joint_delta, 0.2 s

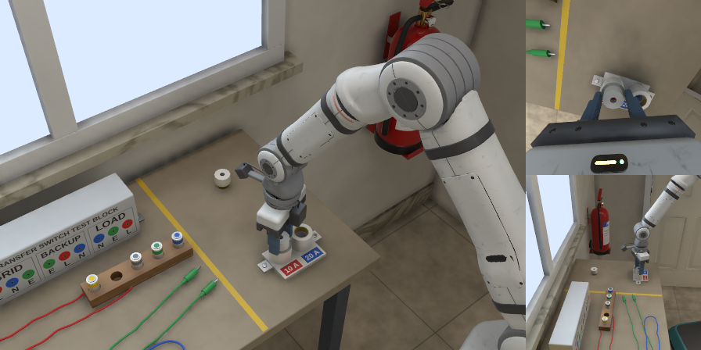R joints 6 36 110 0 34 166, 559 -53 62, -1 0 -100, 15 -99 0, 42. Torso joints 563. Camera 93 595 1047, 44 -55 -71, -78 -62 0

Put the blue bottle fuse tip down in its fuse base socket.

R496485491499525419500
